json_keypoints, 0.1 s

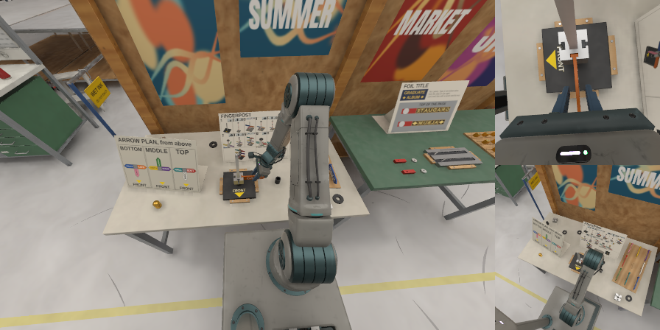R 486 81 88, -1 40 -92, 100 2 -1, 30. Base. Camera -2 146 833, 60 -3 -80, -6 -100 0
{"arm": {"points": [487.6, 32.7, 198.2, 461.1, 80.7, 88.6, 510.8, 81.6, 88.3]}, "base": [0.0, 0.0, 0.000]}

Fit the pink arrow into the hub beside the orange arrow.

{"arm": {"points": [494.9, 7.5, 235.7, 469.7, 56.6, 126.2, 519.5, 56.1, 125.9]}}
